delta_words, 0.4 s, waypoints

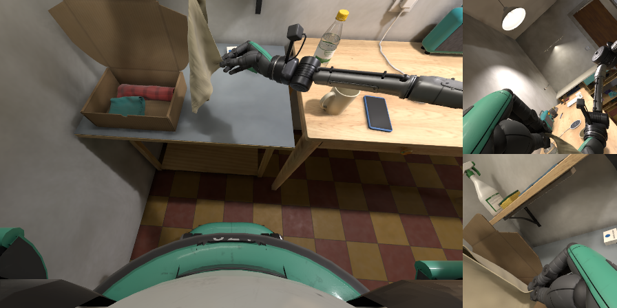R -20 324 458, -97 25 -7, -9 -5 99, 0, tips 14 44 125, 22 50 125, 4 50 126, -13 47 122, -28 49 110. L -77 147 447, 69 72 -2, -72 69 3, 0, tips 14 -42 126, 22 -51 126, 6 -48 126, -13 -47 122, -27 -49 110. Base. Head 0 55. Camera 542, 0 89 45, 100 0 0

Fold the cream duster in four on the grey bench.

R right 0t504530486i497484493m501492496r500500500l500500500 L right 0t504466484i496520491m499508495r500500500l500500500 B500500500
